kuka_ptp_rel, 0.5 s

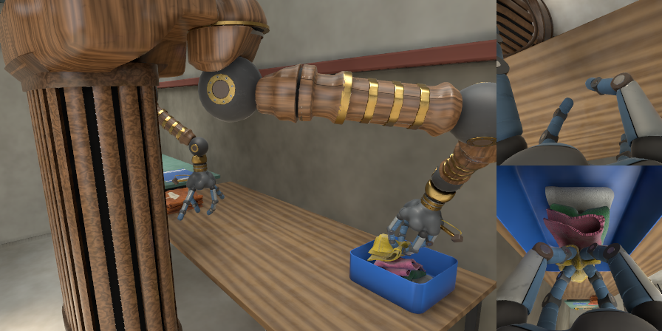R joints 55 85 -119 85 114 -49 -114, 703 -312 135, 4 42 -91, -65 70 30, 22, tips 0 -20 178, 17 -2 176, 1 21 178, -20 0 178. L joints 80 98 -133 132 65 -53 -13, 397 425 149, 0 0 -100, -34 94 0, 40, tips 0 29 179, 146 0 157, 0 -30 179, -146 0 157. Torso joints 457. Base. Camera -314 -770 649, 62 76 -22, 77 -64 -4

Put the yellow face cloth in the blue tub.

R: PTP_REL {A1 -3.66, A2 2.41, A3 -5.29, A4 -0.61, A5 -4.39, A6 2.10, A7 5.39}
R: GRIP(5.9)
R: SET_thumb({thumb_x 0.0, thumb_y 1.4, thumb_z -0.9})
R: SET_index({index_x -1.8, index_y 0.7, index_z -0.7})
R: SET_middle({middle_x 0.3, middle_y -1.8, middle_z -1.0})
R: SET_ring({ring_x 2.0, ring_y -0.1, ring_z -1.2})
L: PTP_REL {A1 0.00, A2 -0.05, A3 -0.04, A4 -0.03, A5 -0.06, A6 0.01, A7 0.01}
L: GRIP(39.9)
